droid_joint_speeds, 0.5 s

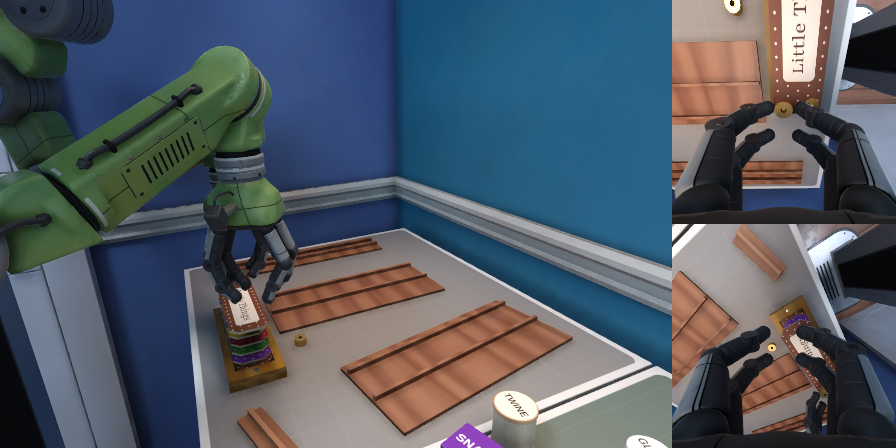R joints -29 -55 74 97 113 156 -9, 289 -80 140, 0 0 -100, -88 47 0, 28, tips 18 -22 147, 18 22 147, -18 22 146, -18 -22 147. L joints -25 -44 49 110 116 153 140, 284 105 93, 0 0 -100, -100 0 0, 22, tips 19 19 146, 18 -19 147, -18 -19 146, -18 18 146. Torso joints 749. Base. Camera 241 -589 386, 30 90 -31, 94 -33 -5

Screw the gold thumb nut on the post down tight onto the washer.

[0.00, 0.00, 0.00, 0.00, 0.00, 0.00, 0.00, 0.78, 0.000, 0.000, 0.000, 0.000, 0.000, 0.000, 0.000, 0.000, 0.000, 0.000, 0.000, 0.000, -0.01, 0.03, -0.06, 0.05, -0.04, 0.04, 0.21, 0.84, 0.000, -0.003, 0.000, 0.000, 0.003, 0.000, 0.000, 0.000, 0.000, 0.000, -0.002, 0.000, 0.000, 0.000, 0.000, 0.000]
